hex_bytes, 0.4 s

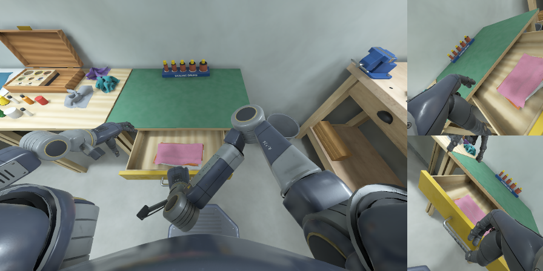R -108 573 152, -3 100 9, -30 -9 95, 16, tips 11 12 125, 22 45 123, 6 41 123, -10 40 64, -21 40 58. L -324 484 294, 5 99 13, -36 14 -92, 96, tips 15 12 123, 24 -106 124, 6 -106 125, -10 -40 66, -21 -39 60. Base. Head 0 56. Camera 1400, 0 83 56, 100 0 0

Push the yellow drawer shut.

8D66ED9347D17E6830D6680080080080080080080080080080080080080080080070C85B73E866806801000800800800800800800800800800800800800800800800800800800800800
